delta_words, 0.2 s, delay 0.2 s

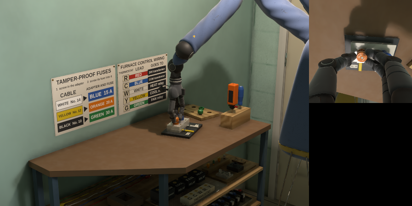R 97 726 2145, 0 100 0, 41 0 91, 23, tips 0 -22 176, 15 22 178, -15 24 178. Camera 808, 0 29 96, 100 1 0

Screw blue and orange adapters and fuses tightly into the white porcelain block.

R left 2 down 1 away 1 cw 39 close 18t500516494i500485495m500488496
